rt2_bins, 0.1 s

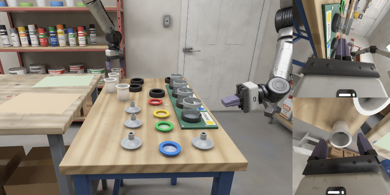R -291 -410 947, 0 0 -100, 63 -78 -1, 82. L 237 54 932, 0 -97 -25, 0 -25 97, 0. Base. Camera 870 -251 1210, -93 2 -37, 2 100 0

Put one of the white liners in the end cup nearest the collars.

0 128 128 126 128 128 128 95 128 128 128 128 128 128 254 128 128 128
